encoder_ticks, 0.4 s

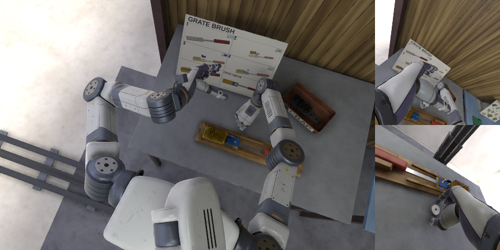R joints 63 4 -86 32 98 -97 -140, 535 -90 18, 0 0 -100, -97 23 0, 27, tips 15 18 124, 16 75 126, 7 44 74, -10 40 66, -22 39 60. L joints 53 37 -38 144 34 -94 139, 477 61 451, 44 -83 -35, -80 -54 27, 96, tips 15 12 123, 21 -106 124, 4 -106 125, -13 -107 122, -28 -104 102. Torso joints 838. Base. Camera 104 0 1300, 23 10 -97, 44 -90 1
2767,2094,1067,2407,3167,948,452,27,15,18,124,16,75,126,7,44,74,-10,40,66,-22,39,60,2653,2464,1613,3684,2438,975,3625,96,15,12,123,21,-106,124,4,-106,125,-13,-107,122,-28,-104,102,838,0,0,2048

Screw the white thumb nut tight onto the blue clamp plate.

2768,2094,1067,2406,3167,948,450,16,15,25,124,16,67,126,7,44,75,-10,40,66,-21,40,60,2653,2464,1613,3684,2438,975,3625,96,15,12,123,21,-106,124,4,-106,125,-13,-107,122,-28,-104,102,838,0,0,2048
